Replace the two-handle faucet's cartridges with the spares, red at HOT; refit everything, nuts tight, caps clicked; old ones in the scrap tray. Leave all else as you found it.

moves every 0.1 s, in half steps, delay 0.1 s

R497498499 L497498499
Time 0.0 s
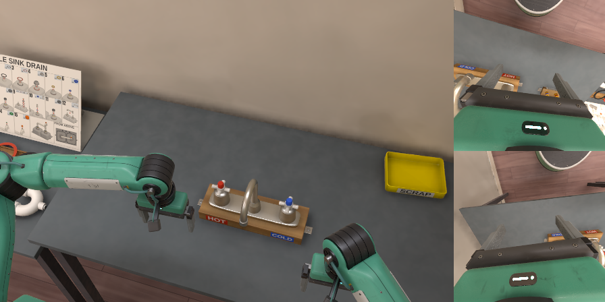C552 R548752345500600499403500525110e587723265 L455762396500600500403500525110e363718405

R495498510 L501498504
R492498531500500500488e499480532 L509498512500500500491
R488498560e494458555 L518500527
R484498585500502500483e488438572 L528500541500502500481
R481496600e482430585 L534500552
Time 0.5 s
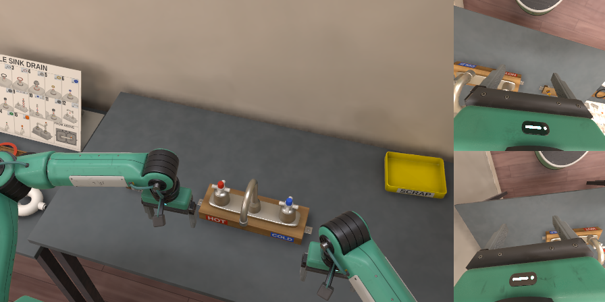C552 R547753354500600499403500525087e587718271 L458762400500600499403500525090e365718405

R480496605502502499482e476436594 L537498557502502499481
R480498605502502499500e471444596 L540498558
R479500606502502499482e467452597 L542498557500502500481
R479500606e463462598 L541498560
R481500607502502499497e459470600 L541498560502502499500
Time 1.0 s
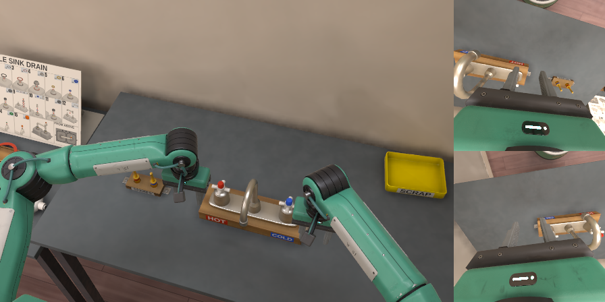C552 R542753381500600498404501527045e580702294 L469762415500600499404500527044e376719405

R481502607502504499500e457478599 L541500560
R479504606e454486597 L543500559501502497500
R480510605e451494599 L543502559501504497500
R480516605503502501500e448502597 L541504560502504499497
R482526596502504499500 L537506555
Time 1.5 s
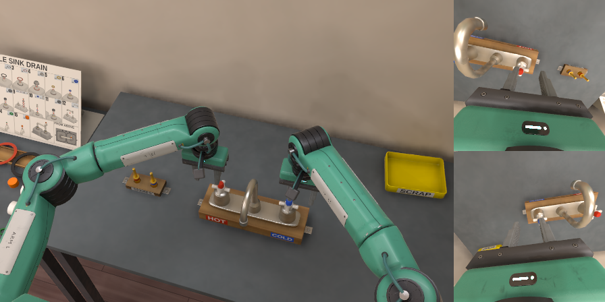C552 R538755409500600498404501528042e569697319 L481763432500600499404501529044e391720403

R485538582502504499500 L533510545502502499500
R489544557 L522514532
R494544532502502499500 L513516519502502499500
R498530511 L505512507
R498512501
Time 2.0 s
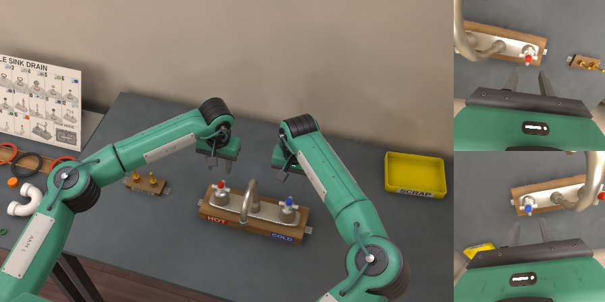C552 R535766426500600499405501531042e560701336 L488767441500600499405500531041e404722399

R497500497
hold
hold
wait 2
R497494497 L494496496
hold
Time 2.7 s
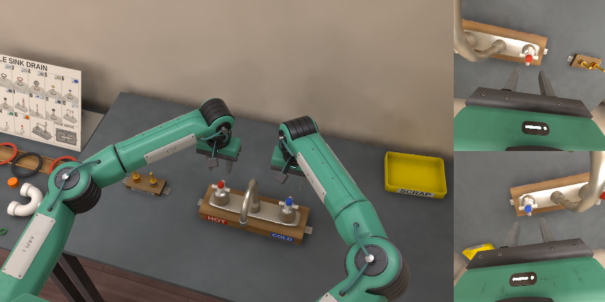C552 R535767426500600499405501531042e560702336 L488767441500600500405500531041e405723399

L495496498
R497498497
hold
hold
R497496497 L496498495
R495496493500502500500 L495498493 B502499501
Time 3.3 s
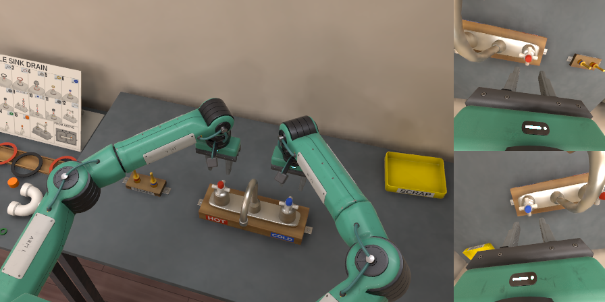C552 R535767426500600499405501531042e560702336 L488767441500600500405500531041e404723399

R494498489 L495498491500502500500 B503498502
R496500489 L497498491 B504497502
R495500487 L496500489 B505496503
R494496483500502500500 L494498483 B507496503
R493496481e502494493 L494498483500502500500 B507495504
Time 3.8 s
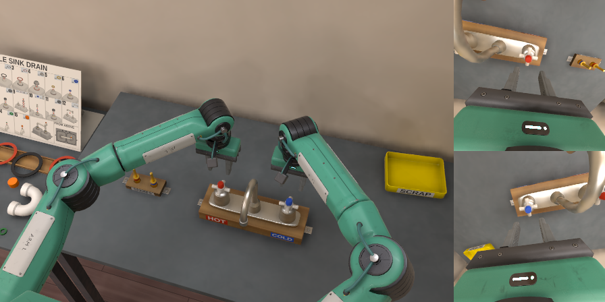C552 R535767425500600499405500531042e563702336 L488767441500600500405500531041e403723401

R492498477 L493498481 B508494505
R491496474500502500500 L493496479499502498500 B509494506
R493498473 L492496475499502498500 B510493505
R491498473500502500500 L492500475500502500500 B511493505
R490498470500502500500 L491500473500504500500 B512492507
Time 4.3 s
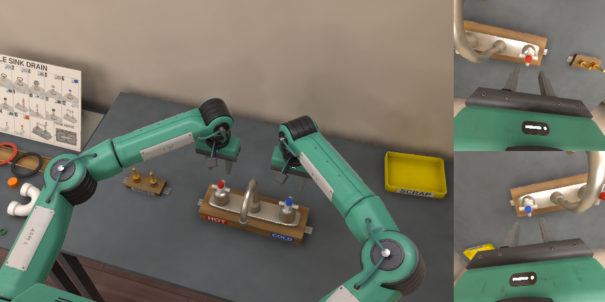C552 R535767425500600499405500531042e568700338 L488767441501600500405501531041e401722406

R489498468500504500500 L493498473 B513492507
R487498466 L491498471500502500500 B513491507
R491498465500502500500 L490498470500502500500 B513491507
R491496463500504500500e507494483 L490498469500504500500 B513491508
R489496464e507492483 L491498469 B514490508
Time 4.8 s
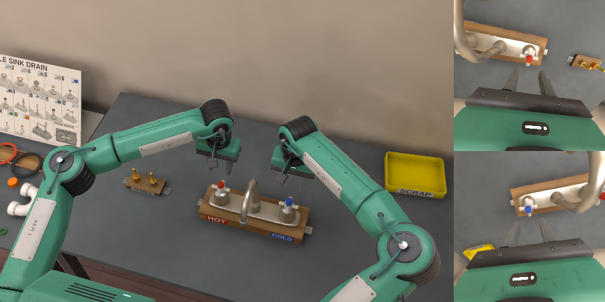C552 R535767425500600499405500531042e576700342 L488767441500600500405500531041e399722411

R487498462500504500500 L490498467500504500500 B515490508
R489500464 L491498469 B515490508
R489500463498504501500 L491500467498504501500 B515490508
R487496462 L489498468 B514490508
R487496462500502500500 L489496468500504500500 B514491508
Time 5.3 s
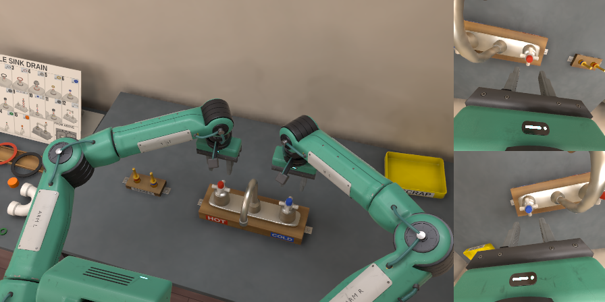C552 R536767425500600499405500532042e584699346 L488767441500600500405500532041e398722417

R490498461500502500500 L491496467 B514491508
R488498464500504500500e506496484 L491498467500504500500 B514491508
R489498466500504500500 L493500471 B514490508
R490498468 L491498471 B513491507
R490498467500502500500 L491496471500502500500 B513491507
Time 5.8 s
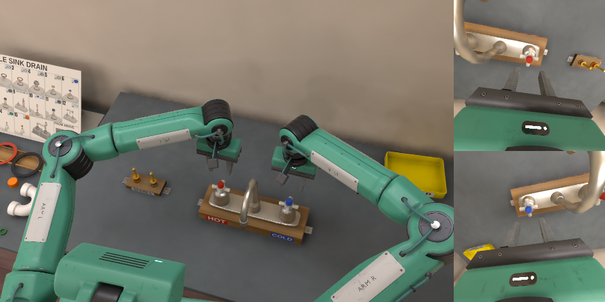C552 R536767425500600499405500531042e591698351 L488767441500600500405500532041e397722423

R490498467500504500500 L492498473500504500500 B512492506
R489496470 L490498476 B511493506
R492498473 L493500477500502498500 B510493506
R490498476500502500500 L493498477500502498500 B509494506
R493498477 L494498481500502500500 B508494505
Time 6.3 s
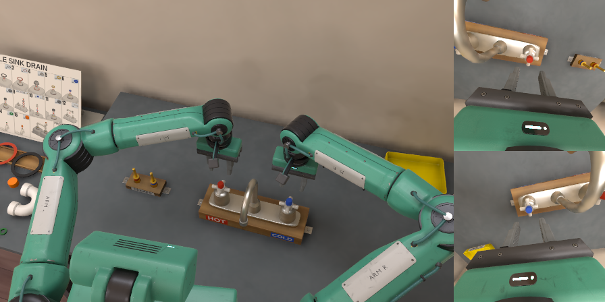C552 R536767425500600499405500531042e597698356 L488767441500600500405500531041e396722427

R494498481 L494498483 B508495504
R494496483500502498500e498494498 L495498485500502500500 B507495503
R495498485e498492498 L495498487 B505496503
R493498487 L494498491 B504497502
R496498489 L496498491 B503498502
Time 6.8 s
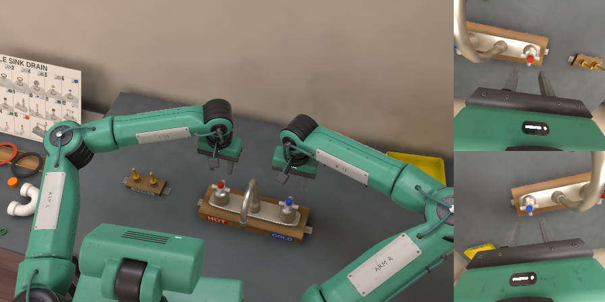C552 R536767425500600499405501532042e600698359 L489767441500600500405500532041e396721429

R496498493
L497500496
L497498496
hold
hold
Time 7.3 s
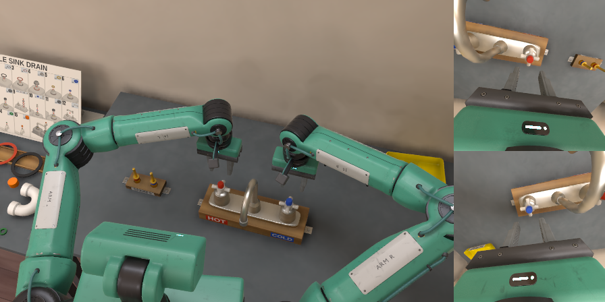C552 R536767425500600499405501531042e601698360 L488767441500600500405501531041e396721430

hold
R496506503 L496506501
R495514505 L495512503
R495520503 L495520503
R496520501 L496520501
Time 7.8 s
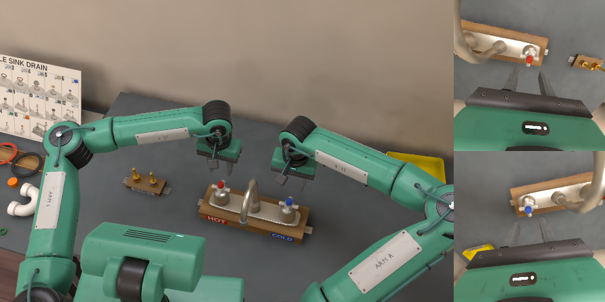C552 R535769426500600499405501531042e601698361 L488769441500600500405501531041e396722430

R498514498 L498514498
R500506498
hold
hold
hold
R495504487 L498506488
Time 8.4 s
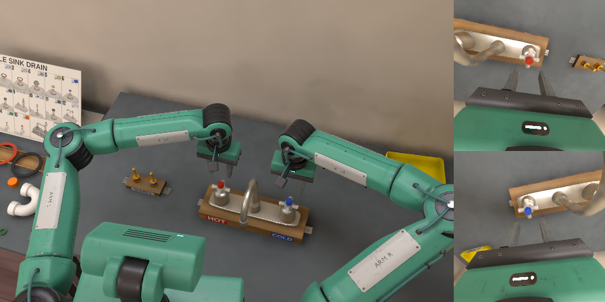C552 R536772426500600499405501531042e601699362 L488771441500600500405500531041e395724430

R495512476 L498514480
R496524478e510520500 L498524482500502500500
R497532486e508532511 L498532490
R497538495500502500500e507530513 L497536496
R498536498 L498532498
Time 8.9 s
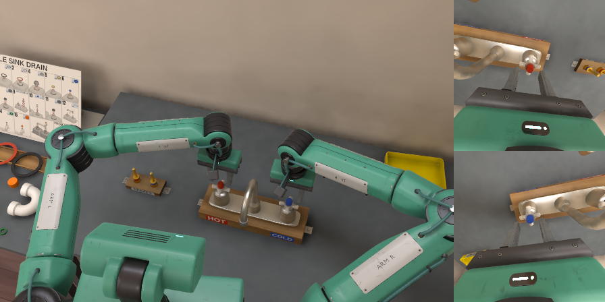C552 R535777422501600499405501531042e603703362 L488777439500600500405500532041e395726431

R498526498 L498524498
R498514498 L498514498
hold
R498500498
R498498498500500500460 L498498498500500500460
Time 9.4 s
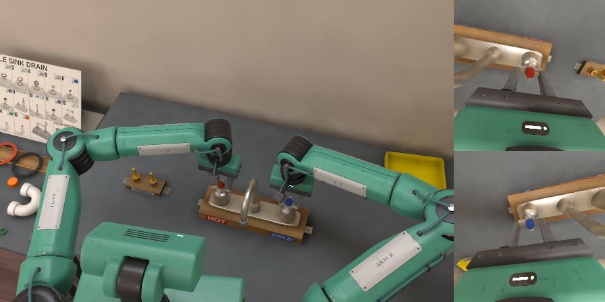C552 R535783422500600499405501532042e604706363 L488782439500600500405500532041e395730431

R498498498500500500460
R498498498500500500471
hold
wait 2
R500482498 L499482496
R500466498 L499466496
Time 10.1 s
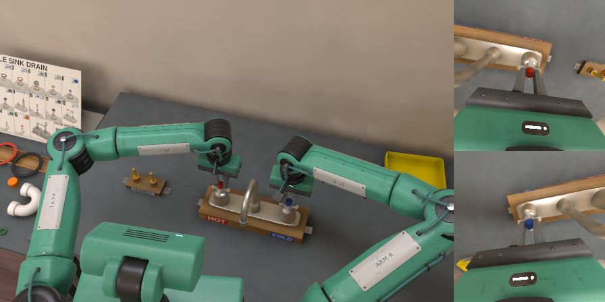C552 R535783422500600499405501532017e604706363 L488782439500600499405500532017e395730431

R499452496 L497450496
R498456492 L495458495
R502462477 L481464486
R508470458e514496467 L464472473
R516494429e528512447 L441492453
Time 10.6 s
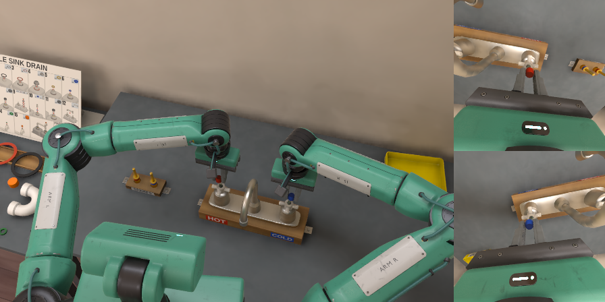C552 R536773419500600499405500532017e604704360 L486772437500600500405500532017e394725431

R519520412e537530440 L429520441
R519550412e536550446 L431552442
R516572425e534568458 L439574451
R513592442e525570474 L452592463
R510600457500500498500e522568485 L463600471
